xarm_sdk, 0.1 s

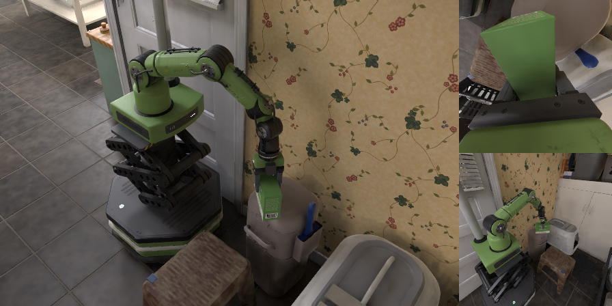R 545 34 632, 13 -12 -98, 66 75 0, 62. Camera 1050 -738 1609, -49 56 -67, 75 66 0
arm.set_servo_cartesian([544.5, 34.4, 632.4, 179.9, 10.1, 138.3])
arm.set_gripper_position(561)

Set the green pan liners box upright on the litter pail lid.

arm.set_servo_cartesian([555.9, 86.7, 632.0, 180.0, 10.1, 142.8])
arm.set_gripper_position(479)
